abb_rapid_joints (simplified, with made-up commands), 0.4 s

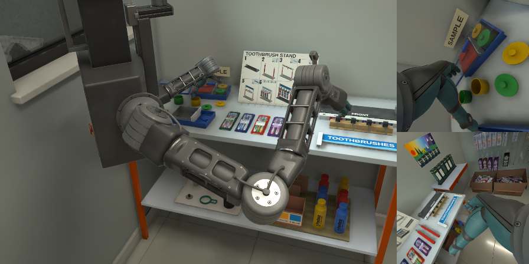R joints 57 51 -37 109 -117 75 -87, 607 -185 342, 18 74 -65, 86 -44 -27, 96, tips 15 -12 123, 21 106 124, 4 106 125, -13 107 122. L joints 17 34 7 88 -18 -105 31, 443 625 84, -49 22 -85, -42 -91 0, 96, tips 15 24 116, 21 -119 117, 4 -119 118, -12 -119 114. Torso joints 392. Base. Camera -86 -1053 871, 26 82 -51, 94 -33 -6
T_ROB_R: MoveAbsJ [56.5,50.8,-36.9,109.2,-117.1,74.8,-87.0], v10, fine, tool0;
T_ROB_R: g_MoveTo 96.0;
T_ROB_R: Set_thumb [14.9,-12.0,123.1];
T_ROB_R: Set_index [21.1,105.6,124.2];
T_ROB_R: Set_middle [3.9,106.3,125.3];
T_ROB_R: Set_ring [-12.5,106.7,121.6];
T_ROB_L: MoveAbsJ [16.6,33.7,7.3,88.2,-18.2,-105.0,31.3], v10, fine, tool0;
T_ROB_L: g_MoveTo 96.0;
T_ROB_L: Set_thumb [15.1,24.4,115.8];
T_ROB_L: Set_index [21.4,-118.5,116.8];
T_ROB_L: Set_middle [4.2,-118.7,117.6];
T_ROB_L: Set_ring [-12.1,-118.9,114.2];
Set_torso [391.5];
Set_base [0.0,0.0,0.0];

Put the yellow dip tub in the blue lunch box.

T_ROB_R: MoveAbsJ [56.6,50.8,-36.9,109.1,-117.1,74.8,-87.0], v10, fine, tool0;
T_ROB_L: MoveAbsJ [19.5,33.6,4.6,80.7,-19.9,-101.8,32.5], v80, fine, tool0;
T_ROB_L: Set_thumb [15.0,24.5,115.3];
T_ROB_L: Set_index [21.3,-119.1,116.1];
T_ROB_L: Set_middle [4.2,-118.7,117.5];
T_ROB_L: Set_ring [-12.0,-118.2,114.6];
Set_base [-0.1,-0.1,0.0];
